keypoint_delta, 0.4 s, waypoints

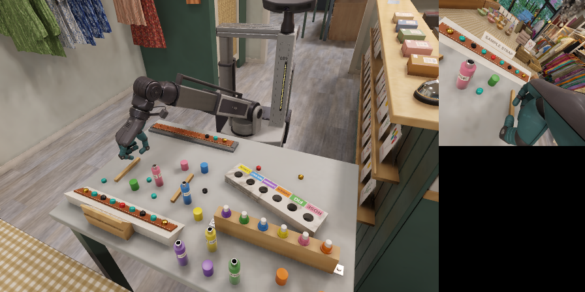R -304 536 636, 1 100 0, -67 1 -74, 7, tips 18 29 104, 18 67 105, 7 36 86, -8 31 78, -18 32 70. Base. Camera 581, -3 62 78, 100 5 0

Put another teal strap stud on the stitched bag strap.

R395517440497501492499500503t500500500i500500500m500500500r500500499l500500500 B500500500
